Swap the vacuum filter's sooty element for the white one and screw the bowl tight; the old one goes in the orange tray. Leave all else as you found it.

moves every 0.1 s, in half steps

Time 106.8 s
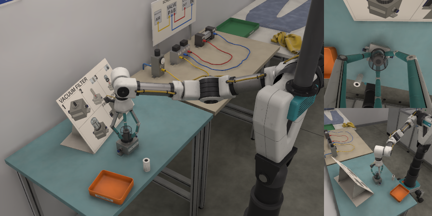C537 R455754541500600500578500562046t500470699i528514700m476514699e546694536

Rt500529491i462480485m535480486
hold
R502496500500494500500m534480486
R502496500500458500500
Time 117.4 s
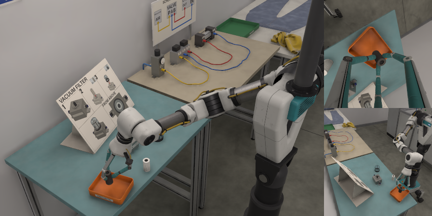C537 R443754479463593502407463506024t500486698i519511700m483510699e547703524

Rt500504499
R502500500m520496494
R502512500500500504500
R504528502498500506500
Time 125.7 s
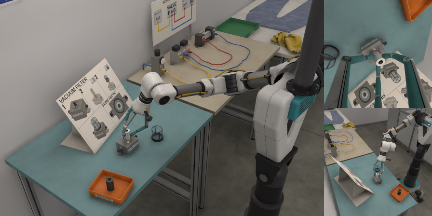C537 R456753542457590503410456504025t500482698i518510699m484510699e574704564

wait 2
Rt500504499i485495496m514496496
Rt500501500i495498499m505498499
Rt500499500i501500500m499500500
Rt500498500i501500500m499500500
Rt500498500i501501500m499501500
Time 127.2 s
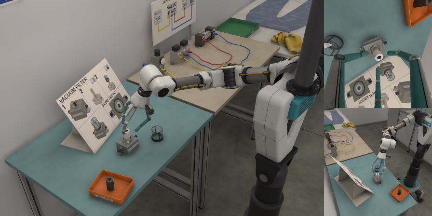C537 R457746542460592502409461489064t500462699i533519700m467519699e572696567

R550502524522432476500t500499500
R554512528522430476500
R552516528518430476500
R552518526518430478500
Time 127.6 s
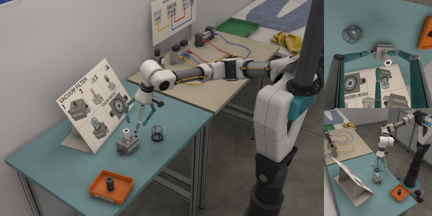C537 R466746547472596501417476449065t500461699i534519700m466520699e574689572

R552518526514430479500
R554518524512428479500
R554518526510428477500
R552518526510428477500
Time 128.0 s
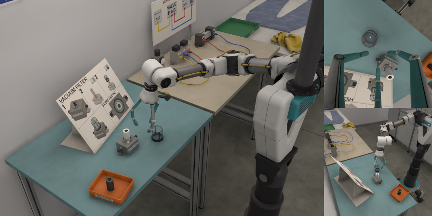C537 R477751552485599500448493415065t500461699i534519700m466520699e576685576

R552518526506428477500
R550518524504432480500
R540514519503448484500
R527510512501466490500
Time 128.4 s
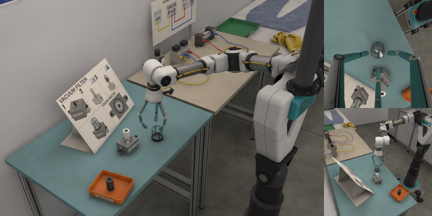C537 R486754557497600500484500401065t500461699i534519700m466520699e578682578

R514504505502482494500
R508500501
R504498498500496498500
hold
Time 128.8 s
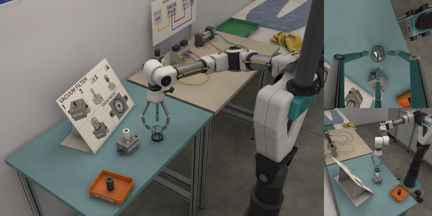C537 R489755558500600500493500400065t500461699i534520700m466520699e578682579

hold
hold
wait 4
R498514496e500500500
R498532496
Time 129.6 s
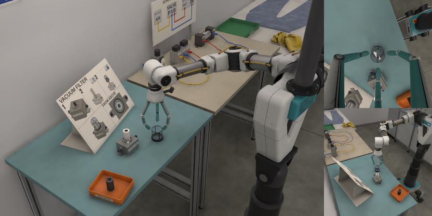C537 R488755558500600500493500400065t500461699i534520700m466520699e578682578

R498552496
R498560496t500503500i497499500m502498500
R500554498t500505500i496497500m504497500
R500540498t500505500i496497500
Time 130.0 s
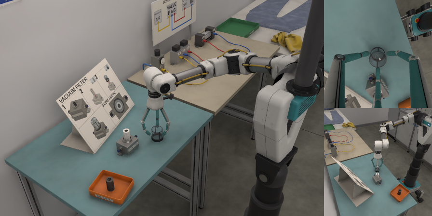C537 R488765558500600500493500400060t500463699i532518700m468518699e578686577

R500520498t500505500i495497500m504498500
Rt500505500i495498500m504498500
Rt500505500i495498500m504498500
Rt500499500i500499500m504498500
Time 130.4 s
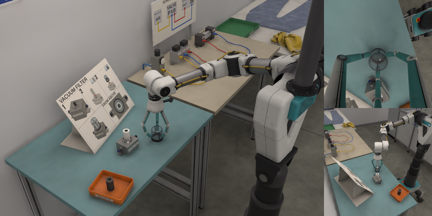C537 R488768558500600500493500400050t500469700i527517700m473515700e578687576

Rt500499500i500499500m504498500
R500496498t500501500i499498500m501500500
R500484498502498500500t500511498i488493497m510494497
R500466498502492500500t500519495i477487493m520488493
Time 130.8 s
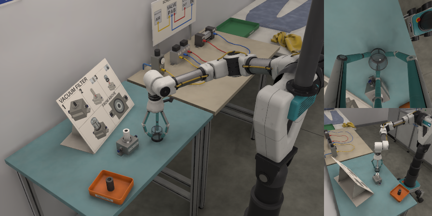C537 R488767558500600500493500400048t500469700i527516700m475514699e578687576

R500438496500474502500t500524493i470482489m528483489
R502416496500452500500
R500404496500436500500t500521494m528484490
R498400494500428500500
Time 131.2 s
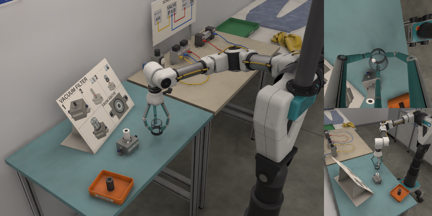C537 R488755558500600500516500401045t500471699i526516699m476514699e578681579

R485406489500426500500m528485490
R471414482500426500500
R450432472500426498500
R433452461500426498500e431456459
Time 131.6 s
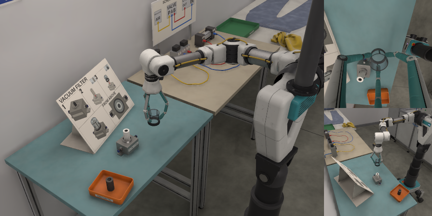C537 R484741556499600500556500417045t500471699i526517700m476514699e573672578

R420474456502426498500
R414488455502426500500
R414496455502428502500
R416496456500428502500
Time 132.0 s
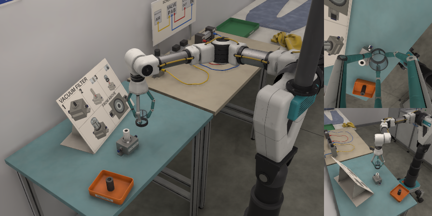C537 R472738550501600500583499444045t500471699i526516700m476514699e559667568

R420496458500432502500
R429496462500438502500
R445498468502454502500
R464498479502470502500
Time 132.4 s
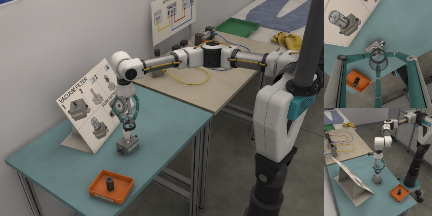C537 R457738543500600500599499483045t500471699i526516700m476514699e548665555

R481498487
hold
hold
hold
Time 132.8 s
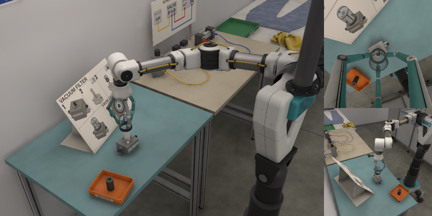C537 R455738541500600500599500489045t500471699i526517700m476514699e546665553

hold
R502512498i471480489m528486490
R502530498
R500552498
R500564498
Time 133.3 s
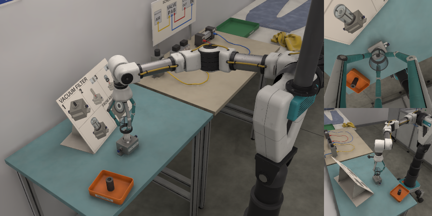C537 R455741542500600501599500489045t500471699i526516700m477515699e547667552

R500564496
R502554498i471482489
R502540496
R502528498
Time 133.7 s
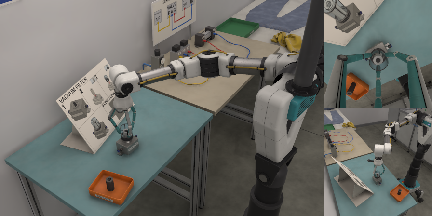C537 R455752542500600500599500489045t500471699i526516700m477515699e546673550

R500516496
hold
hold
R502504498500498500500
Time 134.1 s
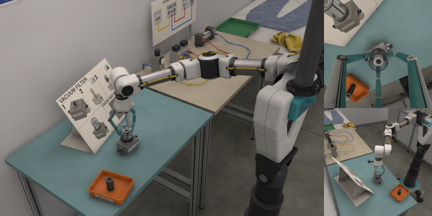C537 R454754541500600500599500489045t500471698i526516699m477515699e546674550

hold
R502502500
hold
hold
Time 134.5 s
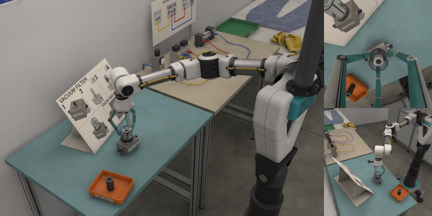C537 R454754541500600500600501490045t500471698i526516699m477514699e546674550

R502502500500548500500e496500496
R502502500500594500500
R502502500500630500500
R504502500500640500500e502508498
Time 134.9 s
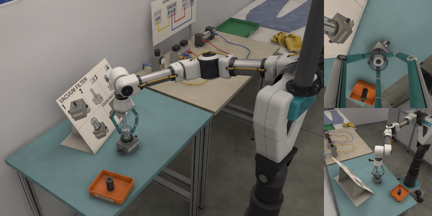C537 R454754541500600500587500451045t500471698i526516699m477514699e546674550

R504502500498642500500
R506502500498642500500
R506502500498642500500
R508502499500644500500
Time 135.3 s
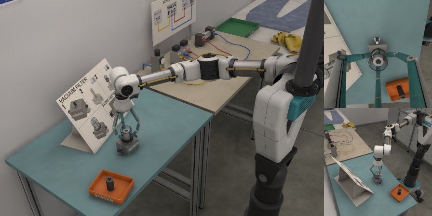C537 R454754542499600500523500403045t500471698i525516699m476514699e547676550

R508502497500644500500
R508502497500644500500e500514496
R508502495500642498500
R508502495498642498500
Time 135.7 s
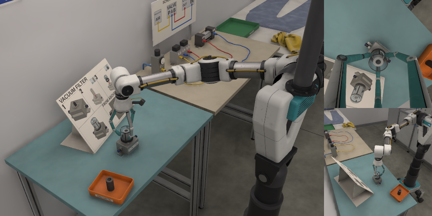C537 R454754542499600500443500418045t500471698i525517699m476514699e547678549

R508502493498642498500
R508502493500642500500
R506502494500642500500e497518488
R505502492500642500500
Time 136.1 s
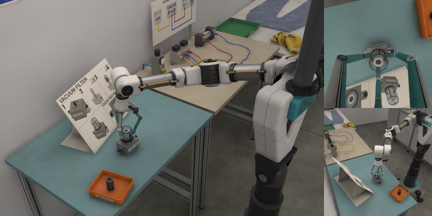C537 R455754542499600500401499486045t500472698i525517699m476516699e548682548

R503502492498644500500
R503502492498644500500
R501502492498644498500
R501502492498642498500e494516478
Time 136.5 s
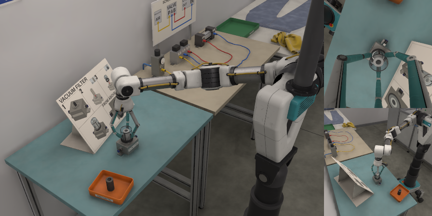C537 R455754542499600500423499564045t500472698i526516699m476516699e548686546

R501500492498642498500e494514478
R499500492500642500500e494516478
R500502494500642500500t500519495i471483490m528483490e494518476
R500500494500642500500
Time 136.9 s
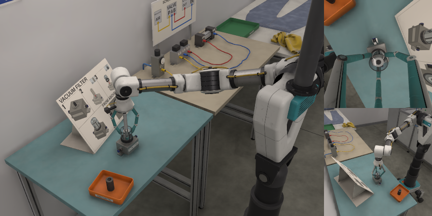C537 R455754542500600500485500599045t500472698i526516699m477516699e547689542

R500500494498642500500
R500500496498636500500t500515497i477487493m521487493
R500500496500602500500t500505499i492495498m508496498
R500498496500560500500t500499500i501500500m500501500
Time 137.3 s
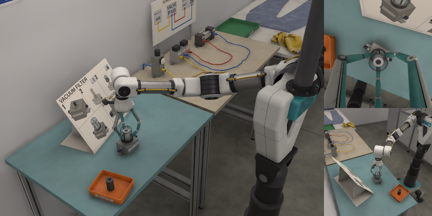C537 R455754541500600500561500579046t500471698i526517699m476515699e546692538

Ri501500500m499502500
R500498498500508500500t500498500i501500500
Rt500498500i501501500m498501500
Rt500496500i503502500m497502500
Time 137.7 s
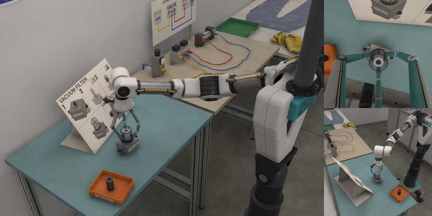C537 R455754541500600500574500567051t500468699i528517699m474517699e546692538

Rt500498500
R502498496500492500500t500498500i502501500m496501500
R502498498500454500500t500498500e499486512
R502498498500408500500t500498501m497500501
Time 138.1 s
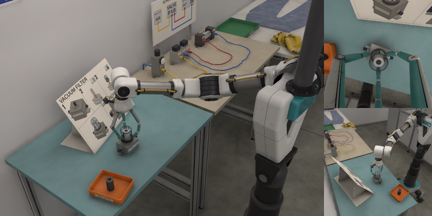C537 R455754541500600500572500569057t500466699i531519699m471519699e546692538

R502496500502376500500t500498501i501500501
R502496498500362500500
R502496498500360500500m500499500e502474522
R502496498500358500500
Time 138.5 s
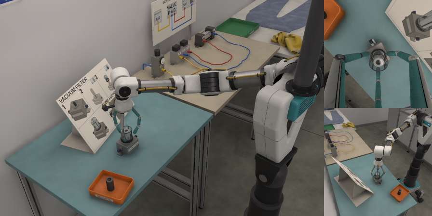C537 R455754541500600500511500599061t500463700i532519700m468519700e547689542

R502496498500358500500
R502498498500358500500
R502498498500358500500
R502498498500358500500e499474514
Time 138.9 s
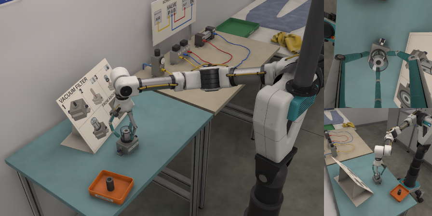C537 R455754542500600500426500567061t500463700i532519700m468518700e547685545

R502498498500358500500
R500498498500358500500
R502498496500358500500
R500498498500358500500
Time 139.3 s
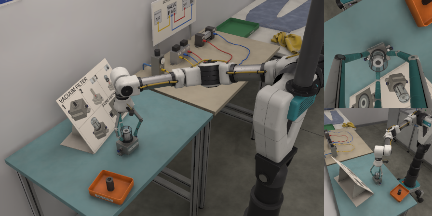C537 R455754542500600500401500490061t500463700i532519700m468518700e547682547

R502498496500358500500e496478506
R500498498500358500500
R502496498502358500500
R502498496500358500500
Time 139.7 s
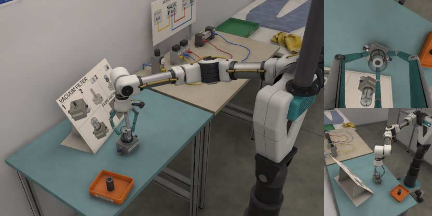C537 R455754542500600500433500426061t500463700i532519700m468518700e547679549

R502496496500358500500
R502498498500358500500t500503500i497498500m503499500e496482500
R500498498502358500500t500505500i495497500m505497500
R500498496500366502500t500505500i495497500
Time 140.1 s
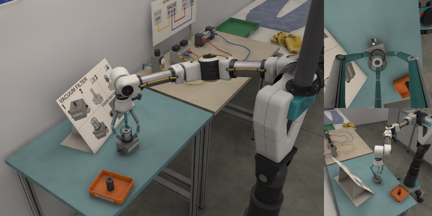C537 R455754542500600500521500402055t500466700i529517700m471517700e547676550

R500498496500404500500t500505500i495497500m505497500
Rt500501500i495497500m505497500
Ri495497500m501500500
R502498496t500506499i493495498m508496498
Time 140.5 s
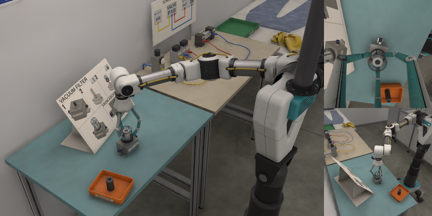C537 R455754542500600500559500419049t500467700i525515700m473515700e547675550

Rt500517496i481488494m519490494
R502498498500508502500t500526492i470482488m531483489
R502498496500546500500t500527492i469481487m532482488
R502498496500590500500i469480487e498504496
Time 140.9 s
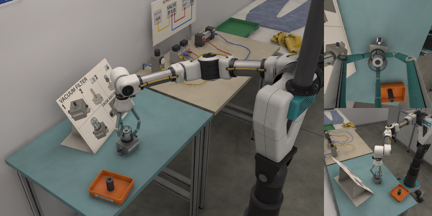C537 R455754542500600500547500412045t500470699i524515700m475514699e547675550

R502498496500624500500
R502498496500638500500
R502498498500640500500
R502498498500642500500
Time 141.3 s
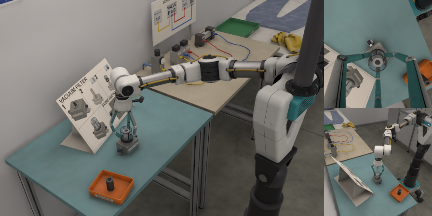C537 R454754542499600500471500404045t500470699i524515700m475515699e547677550

R504498496500642500500e497512492
R504498498500642500500
R504496498500640498500
R504496496500640498500
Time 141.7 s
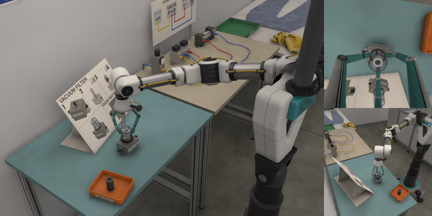C537 R454754542500600500410500457045t500471699i524516700m475515699e547680549

R504498496500640500500
R504498496500642500500e499516488
R504496496500642500500
R504496496498642500500
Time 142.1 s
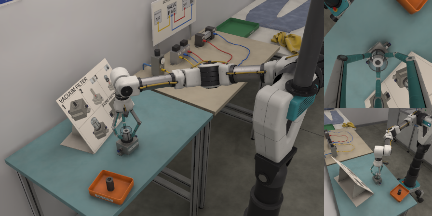C537 R454754542500600500408500538045t500471699i524516700m475516699e547683547

R504496496500640500500t500523493i469478487m531479487
R504496496500640500500
R504496496500640500500e494514480
R504496494498642500500
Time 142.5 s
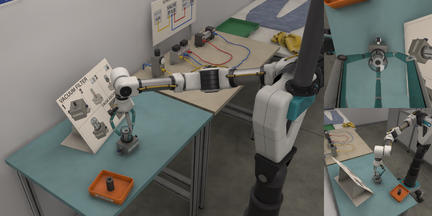C537 R454755542500600500456500590045t500471699i525515700m476516699e547687544

R504496494498642500500i468480487m529479488
R504496494498642500500
R502496494500640500500e492514475
R502496494500634500500t500518495i475485491m522484492
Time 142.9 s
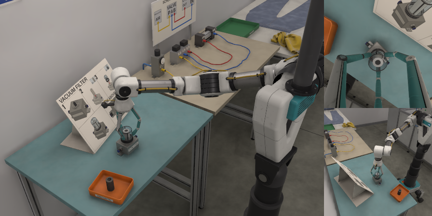C537 R455755542500600500546500589045t500471699i525515700m476515699e547691541

R502496494500598500500t500506499i491495498m507495498
R502496496500558500500t500499500i500501500m500501500
R502496496i501501500m499501500
Rt500499500i501501500m498500500
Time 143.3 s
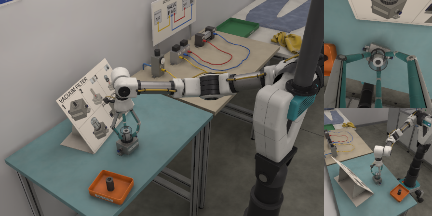C537 R455755542500600500574500567050t500468699i528516700m475517699e547692539

Rt500498500i501501500m498500500
Rt500495500i505503500m494502500
R502498498500500500500t500495500
Rt500497500i503502499
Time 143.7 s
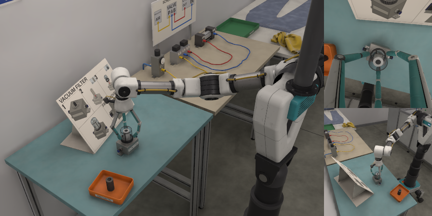C537 R455754542500600500574500567060t500463699i533519700m470519699e547692539

Rm498500500
hold
hold
R502498498
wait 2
R502498498500454500500
R502498496500408500500
